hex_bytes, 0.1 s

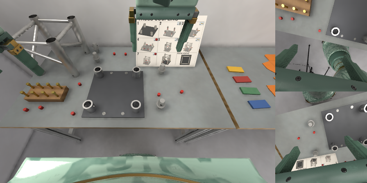R 52 173 258, 0 100 0, -100 0 0, 110. L -332 212 205, 0 100 0, 100 0 0, 110. Base. Head 0 57. Camera 544, 0 84 54, 100 0 0

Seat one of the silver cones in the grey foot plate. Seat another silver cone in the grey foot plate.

80080080080080080000080080080080080080000081281F800800800
